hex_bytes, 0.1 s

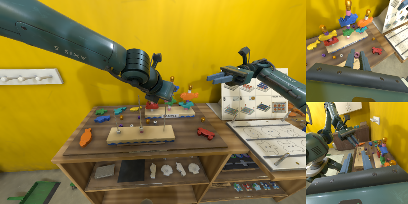R 245 138 405, -97 16 -19, -19 -1 98, 27. L 53 195 355, 44 68 58, 80 0 -60, 16. Base. Camera 410, 0 52 86, 100 0 0

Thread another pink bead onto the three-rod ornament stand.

800800800800800800C037E9810800800800800E11800800800
